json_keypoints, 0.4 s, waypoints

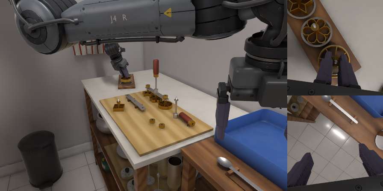R 529 -377 237, 9 13 -99, 96 -28 5, 94. L 235 538 77, 29 40 -87, 81 -59 0, 17. Base. Camera 347 -641 417, 0 92 -38, 100 -1 -3
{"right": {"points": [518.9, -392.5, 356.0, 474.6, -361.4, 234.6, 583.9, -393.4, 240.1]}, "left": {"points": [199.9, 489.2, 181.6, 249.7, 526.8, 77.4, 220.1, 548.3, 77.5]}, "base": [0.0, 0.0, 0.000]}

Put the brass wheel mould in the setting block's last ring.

{"right": {"points": [519.0, -392.4, 356.1, 474.7, -361.3, 234.7, 584.0, -393.3, 240.2]}, "left": {"points": [211.6, 501.4, 175.9, 247.2, 533.6, 65.5, 230.6, 545.4, 65.4]}}
